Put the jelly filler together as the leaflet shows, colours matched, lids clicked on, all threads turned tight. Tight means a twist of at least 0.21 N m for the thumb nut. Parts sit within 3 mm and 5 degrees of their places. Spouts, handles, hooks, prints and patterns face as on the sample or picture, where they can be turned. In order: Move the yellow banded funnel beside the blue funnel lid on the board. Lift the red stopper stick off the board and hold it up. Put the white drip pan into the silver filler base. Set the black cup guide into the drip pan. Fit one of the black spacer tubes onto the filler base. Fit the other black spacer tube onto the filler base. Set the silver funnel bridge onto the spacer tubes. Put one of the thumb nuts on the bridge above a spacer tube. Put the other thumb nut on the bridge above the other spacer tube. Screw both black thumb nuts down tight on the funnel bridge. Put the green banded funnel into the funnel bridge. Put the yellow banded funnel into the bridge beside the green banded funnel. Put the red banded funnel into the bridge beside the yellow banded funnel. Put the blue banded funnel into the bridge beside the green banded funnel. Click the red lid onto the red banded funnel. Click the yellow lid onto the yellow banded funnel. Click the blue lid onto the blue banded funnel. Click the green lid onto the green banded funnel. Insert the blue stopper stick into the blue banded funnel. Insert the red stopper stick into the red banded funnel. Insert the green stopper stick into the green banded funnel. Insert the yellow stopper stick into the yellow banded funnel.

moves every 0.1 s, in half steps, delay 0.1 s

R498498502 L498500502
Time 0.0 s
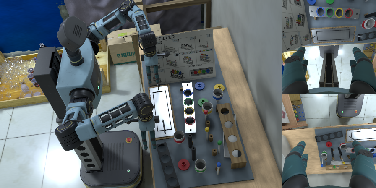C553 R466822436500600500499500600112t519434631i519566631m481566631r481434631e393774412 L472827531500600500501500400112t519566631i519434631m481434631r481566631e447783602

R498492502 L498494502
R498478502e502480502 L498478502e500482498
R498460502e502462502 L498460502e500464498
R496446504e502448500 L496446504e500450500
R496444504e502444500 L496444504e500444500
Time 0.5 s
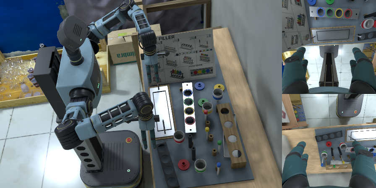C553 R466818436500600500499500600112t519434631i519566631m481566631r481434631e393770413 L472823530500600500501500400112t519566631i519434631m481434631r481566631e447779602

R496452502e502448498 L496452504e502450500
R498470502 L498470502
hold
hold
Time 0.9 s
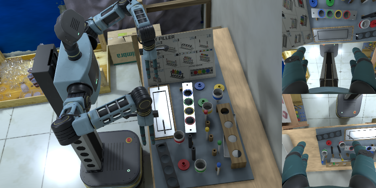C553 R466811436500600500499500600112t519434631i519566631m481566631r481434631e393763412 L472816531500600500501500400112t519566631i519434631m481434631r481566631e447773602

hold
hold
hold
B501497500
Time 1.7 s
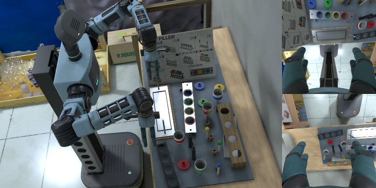C553 R471810426500600500499500600112t519434631i519566631m481566631r481434631e398763404 L477816521500600500501500400112t519566631i519434631m481434631r481566631e451773593

B525450496
B527446496
B527446497
B526448497
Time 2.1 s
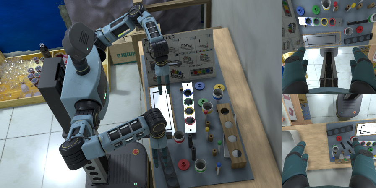C553 R482811401500600501500499600112t519434631i519566631m481566631r481434631e408763381 L489816495500600501500501400112t519566631i519434631m481434631r481566631e464773570

B523452497
B520459497
B516469498
B510480499
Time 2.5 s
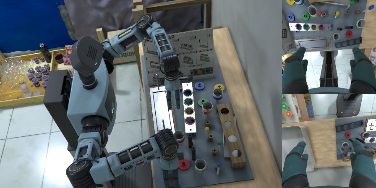C553 R489811384500600501501499600112t519434631i519566631m481566631r481434631e415763363 L497816478500600501499501400112t519566631i519434631m481434631r481566631e473773552

B504491499
hold
R493494508
hold
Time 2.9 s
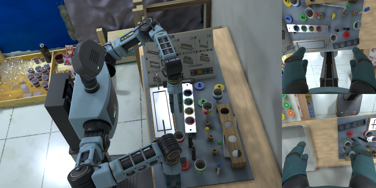C553 R489810384500600500501500600112t519434631i519566631m481566631r481434631e416763361 L497816478500600500499500400112t519566631i519434631m481434631r481566631e474773550

hold
hold
hold
hold
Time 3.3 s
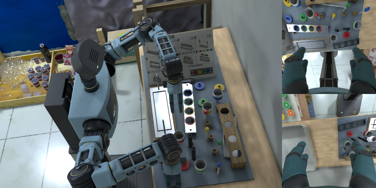C553 R490811382500600500501500600112t519434631i519566631m481566631r481434631e416763361 L498816476500600501499501400112t519566631i519434631m481434631r481566631e474773549

hold
hold
hold
hold
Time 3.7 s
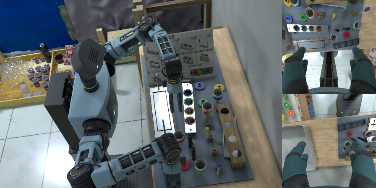C553 R489811383500600500501500600112t519434631i519566631m481566631r481434631e416763361 L497816477500600500499500400112t519566631i519434631m481434631r481566631e474773549

L507512509500494500500t500489500i500511500m500511500r500489500
L519526519500486500500t500488500i500512500m500512500r500488500
L540550537500474500500t500489500i500511500m500511500r500489500
L559572550500464500500t500489499i500511499m500511499r500489499
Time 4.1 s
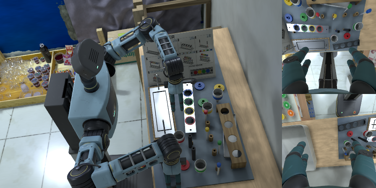C553 R489811383500600500501500600112t519434631i519566631m481566631r481434631e416763361 L500820479500600501505501400094t519554631i519445631m481445631r481555631e474774551

L574590561500456500500t500489500i500511500m500511500r500489500
L582600566500450498500t500488500i500511500m500511500r500489500
L584602568500448498500t500489500i500512500m500512500r500488500
L584604568500448498500t500495500i500504500m500504500r500496500
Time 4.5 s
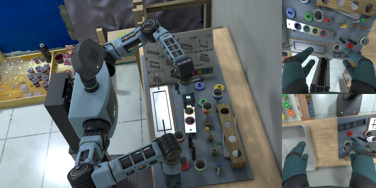C553 R489811383500600500501500600112t519434631i519566631m481566631r481434631e416763361 L513835489499600500530501405068t519541631i519457631m481457631r481543631e476782556

L584604570500448498500t500496500i500504500m500504500r500495500
L584604570500448498500i500503500m500503500r500497500
L584604570500448498500t500491499i500513499m500513499r500487499
L584604568500448498500t500497500i500504500m500504500r500496500
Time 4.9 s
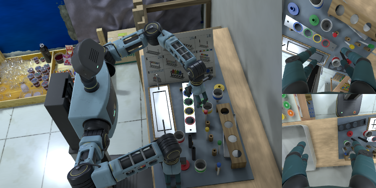C553 R489811383500600500501500600112t519434631i519566631m481566631r481434631e416763361 L526851499499600500556501417056t519535631i519463631m481463631r481537631e477790557

L576604563500452498500t500502500i500499500m500499500r500501500
L566600557500458496500i500496500m500496500r500504500
L545588539500470496500t500503500
L524572524
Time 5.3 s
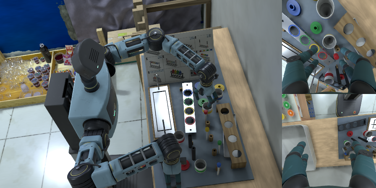C553 R489811383500600500501500600112t519434631i519566631m481566631r481434631e416763361 L537867508499600500574501432058t519537631i519463631m481463631r481537631e478798555

L509550511500492498500
L502532504
L500516502
hold
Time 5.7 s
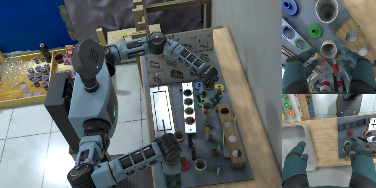C553 R489811383500600500501500600112t519434631i519566631m481566631r481434631e416763361 L539874509500600500576501435058t519537631i519463631m481463631r481537631e479802554

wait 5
L496498502
L496498504
hold
hold
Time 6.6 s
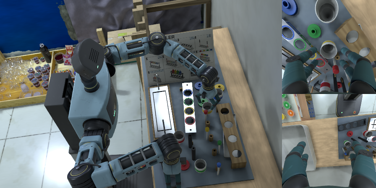C553 R489811383500600500501500600112t519434631i519566631m481566631r481434631e416763361 L539874509500600500576500435058t519537631i519463631m481463631r481537631e479802555

L496498502
hold
hold
L498510502
L498522502
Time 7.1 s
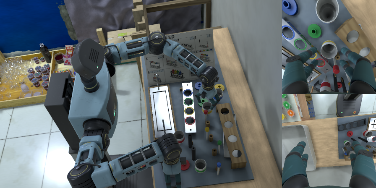C553 R489811383500600500501500600112t519434631i519566631m481566631r481434631e416763361 L538874509500600500576500435058t519537631i519463631m481463631r481537631e479802555

L498538502
L496550502
L496548502500500498500
L496542502
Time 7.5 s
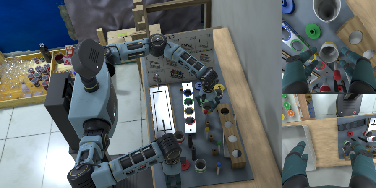C553 R489811383500600500501500600112t519434631i519566631m481566631r481434631e416763361 L538882509500600500576500435058t519537631i519463631m481463631r481537631e479805553

L498528502
L498520502
hold
hold
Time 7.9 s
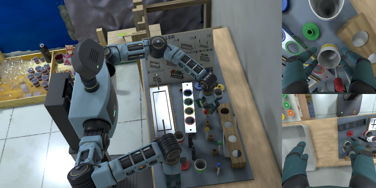C553 R489811383500600500501500600112t519434631i519566631m481566631r481434631e416763361 L538885509500600500576500435058t519537631i519463631m481463631r481537631e479807553

hold
Lt500494500i500506500m500506500r500494500
Lt500488500i500512500m500512500r500488500
Lt500491500i500508500m500508500r500492500
Lt500496499i500506499m500506499r500494499
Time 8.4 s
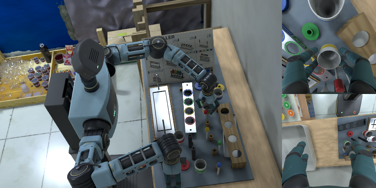C553 R489811383500600500501500600112t519434631i519566631m481566631r481434631e416763361 L538885509500600500576500435044t519529631i519470631m481470631r481530631e479807553

Lt500493499i500511498m500511498r500489498
Lt500492498i500513497m500512497r500488497
hold
Lt500495499i500509498m500508498r500491498
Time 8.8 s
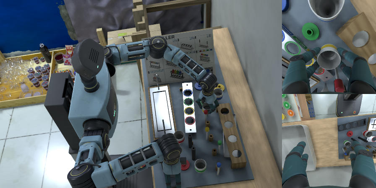C553 R489811383500600500501500600112t519434631i519566631m481566631r481434631e416763361 L538885509500600500576500435038t519526631i519473631m481473631r481527631e479807553

Lt500497500i500507499m500506499r500493499
hold
Lt500496499
hold
hold
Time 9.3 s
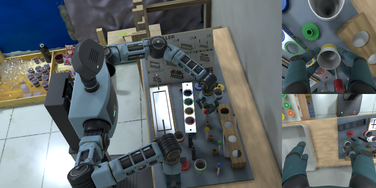C553 R489811383500600500501500600112t519434631i519566631m481566631r481434631e416763361 L538885509500600500576500435039t519527631i519472631m481473631r481527631e479807553

L498484502i500509498m500508498r500492498
L498466504t500495499e502476502
L499436510500496500500e499464512
L501414522500490500500e496454524
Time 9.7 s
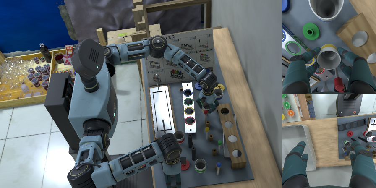C553 R489811383500600500501500600112t519434631i519566631m481566631r481434631e416763361 L538881510500600500576500435038t519527631i519472631m481473631r481527631e479804554

L503414542500478500500
L506428563500468500500t500494499i500510498m500509498r500490498
L511450579500460500500i500512497m500510497r500489497
L512466587500454502500i500510498m500509498r500490498
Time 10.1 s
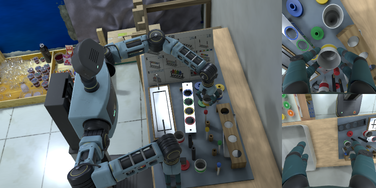C553 R489811383500600500501500600112t519434631i519566631m481566631r481434631e416763361 L539869517501600500585499447038t519526631i519473631m481473631r481527631e477798560

L514474591500452502500t500496499i500509498m500507499r500492498
L514478591500450500500
L514480591500452500500
L512480591500452500500
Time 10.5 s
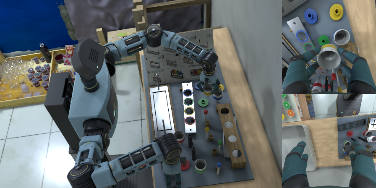C553 R489811383500600500501500600112t519434631i519566631m481566631r481434631e416763361 L542866530500600500595500468038t519527631i519473631m481473631r481527631e474797566

L512486591500452500500
L512496589500452500500
L511526579500458500500
L510558565502466500500
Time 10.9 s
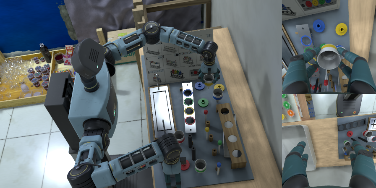C553 R489811383500600500501500600112t519434631i519566631m481566631r481434631e416763361 L544865545500600500600500497038t519527631i519473631m481473631r481527631e472797570

L505584542502476500500
L500596524t500495499m500508498r500491498
L499588512t500494499i500511498m500510498r500490498
L498570504t500493498i500512497m500511497r500488497
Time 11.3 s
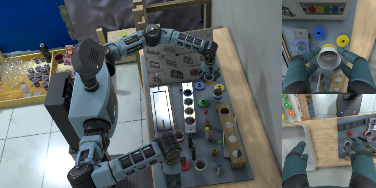C553 R489811383500600500501500600112t519434631i519566631m481566631r481434631e416763361 L545879551499600500600501507038t519527631i519473631m481473631r481527631e473804569

L498546500i500513497m500512497
L496528500
Lt499496499i500509498m500507498r500492498
hold
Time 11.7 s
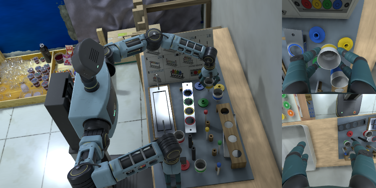C553 R489811383500600500501500600112t519434631i519566631m481566631r481434631e416763361 L545885551500600501600500507038t519526630i519473631m481474631r481527631e474807567

L498502502
hold
hold
hold
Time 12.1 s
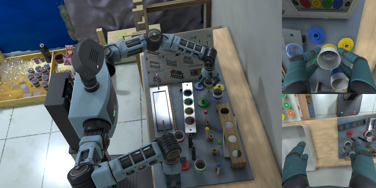C553 R489811383500600500501500600112t519434631i519566631m481566631r481434631e416763361 L545886551500600501600500507038t518527630i519473631m481473631r481527631e474808567

R500502502t500506500i500494500m500494500r500506500
R504506502t500512500i500488500m500488500r500512500 Lt500497500i500506499m500506499r500494499
R508512505t500512500 Lt500499500i500502500m500502500r500498500
R510518505t500511500i500489500m500489500r500511500 Lt500501500i500499500m500499500r500501500
R510518505t500511500i500489500m500489500r500511500 Lt500503500i500497500m500497500r500503500
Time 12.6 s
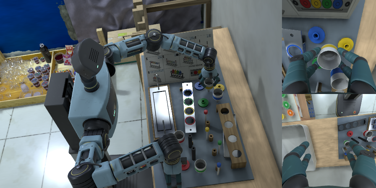C553 R491812383500600500501500600090t519448631i519554631m481554631r481446631e417763361 L545885551500600501600500507040t518528631i519472631m481472631r481528631e474808567

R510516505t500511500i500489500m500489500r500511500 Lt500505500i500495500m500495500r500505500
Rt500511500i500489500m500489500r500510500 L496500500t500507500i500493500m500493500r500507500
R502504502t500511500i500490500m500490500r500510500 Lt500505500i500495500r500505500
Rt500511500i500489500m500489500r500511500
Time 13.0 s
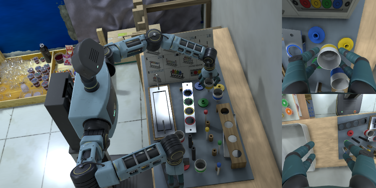C553 R492814384500600500501500600067t519460631i519543632m481543632r481457632e419763361 L545886551500600501600500507051t518533631i519467631m481467631r481533631e474808567

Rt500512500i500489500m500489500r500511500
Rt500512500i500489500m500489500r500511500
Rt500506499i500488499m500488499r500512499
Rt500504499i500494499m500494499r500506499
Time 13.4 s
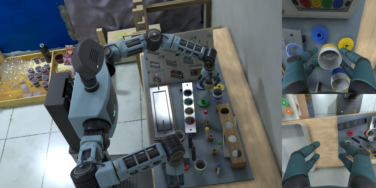C553 R492815384500600500501500600038t519475631i519529632m481529632r481471632e419763361 L545886551500600501600500507054t518535631i519465631m481465631r481535631e473808567

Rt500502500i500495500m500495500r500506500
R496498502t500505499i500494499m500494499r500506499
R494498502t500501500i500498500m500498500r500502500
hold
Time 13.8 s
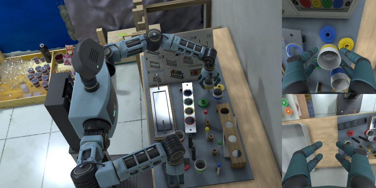C553 R492815384500600500501500600028t519478630i519523631m481523631r481477631e419763361 L545886551500600501600500507054t518535631i519465631m481465631r481535631e473808567

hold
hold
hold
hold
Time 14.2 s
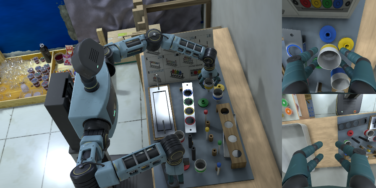C553 R492815384500600500501500600030t519477631i519523631m481523631r481477631e418763361 L545886551500600501600500507054t518535631i519465631m481465631r481535631e473808567

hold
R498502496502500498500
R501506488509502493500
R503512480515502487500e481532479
